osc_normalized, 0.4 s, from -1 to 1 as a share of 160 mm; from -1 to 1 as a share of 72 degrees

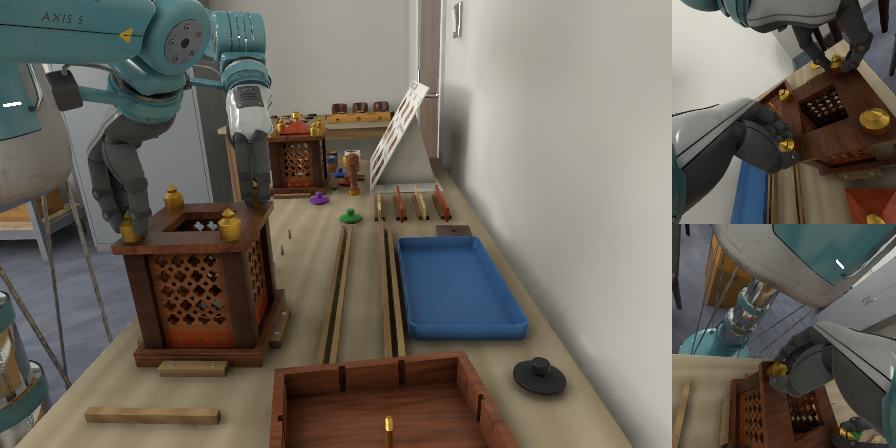R 319 -51 1000, 0 -1 -100, -80 61 -1, 17, tips 14 32 124, 23 64 125, 6 63 125. L 428 62 998, 0 1 -100, -38 93 1, 17, tips 16 -31 124, 24 -63 125, 6 -63 125. Base. Camera 590 -494 1153, -9 94 -34, 100 8 -5

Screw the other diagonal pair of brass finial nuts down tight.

[-0.002, -0.001, 0.001, 0.004, -0.004, -0.559, 0.96, 0.000, 0.000, 0.000, 0.002, -0.006, -0.002, 0.000, 0.000, 0.000, 0.010, 0.000, 0.005, -0.004, 0.002, -0.558, 0.95, 0.000, 0.000, 0.000, 0.000, 0.000, 0.000, 0.000, 0.000, 0.000, 0.000, 0.000, 0.000]
